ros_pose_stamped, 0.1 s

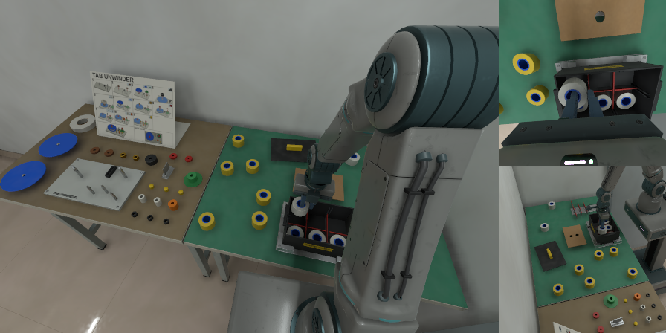R 412 41 927, 0 0 -100, -6 -100 0, 19. Base. Camera 0 163 1570, 64 11 -76, 17 -99 0
pose: {position: {x: 0.4123, y: 0.0412, z: 0.9267}, orientation: {x: -0.999, y: 0.032, z: -0.001, w: 0.001}}
gripper: {position: 0.0185}
base: {forward: 0.0000, left: 0.0000, turn_left: 0.000}

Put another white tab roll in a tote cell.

pose: {position: {x: 0.4123, y: 0.0413, z: 0.8986}, orientation: {x: -0.999, y: 0.032, z: -0.002, w: 0.002}}
gripper: {position: 0.0174}
base: {forward: 0.0001, left: 0.0000, turn_left: 0.000}
